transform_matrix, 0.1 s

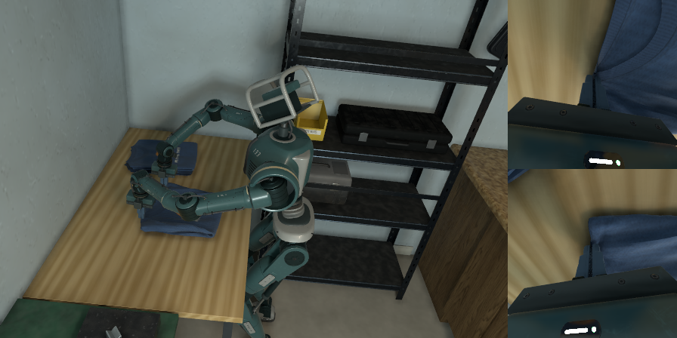R 538 -176 826, 4 -1 -100, -100 8 -4, 3. L 587 45 823, 5 -8 -100, -100 7 -6, 2. Base. Camera 151 1404 2025, -2 -83 -55, -99 -4 9
right matrix: -0.083 -0.996 0.039 0.538 -0.997 0.082 -0.011 -0.176 0.007 -0.040 -0.999 0.826; gripper: 0.003
left matrix: -0.077 -0.996 0.051 0.587 -0.994 0.073 -0.077 0.045 0.073 -0.057 -0.996 0.823; gripper: 0.002
base: 0.000 0.000 0.000

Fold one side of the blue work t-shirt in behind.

right matrix: -0.083 -0.992 0.094 0.550 -0.996 0.082 -0.018 -0.177 0.010 -0.096 -0.995 0.827; gripper: 0.002
left matrix: -0.082 -0.990 0.112 0.598 -0.993 0.072 -0.091 0.044 0.082 -0.119 -0.990 0.824; gripper: 0.000
